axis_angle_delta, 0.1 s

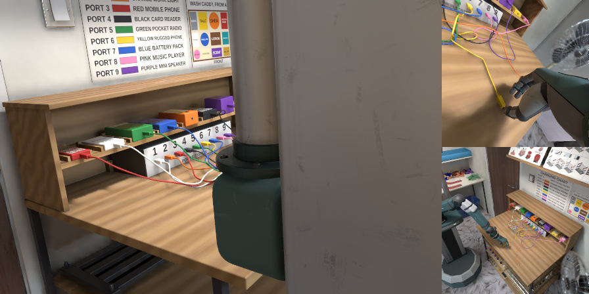R 561 401 818, -1 7 -100, 85 53 3, 30, tips 15 25 124, 24 69 125, 6 69 125. Base. Camera -325 8 1117, 75 61 -25, 61 -79 -8

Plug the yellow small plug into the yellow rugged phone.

position: -0.9 0.8 -1.7; rotation: 0.75 0.26 -0.60 2.1; gripper: 3.0; thumb: 0.0 0.0 0.0; index: 0.0 0.0 0.0; middle: 0.0 0.0 0.0
base: 0.0 0.0 0.0
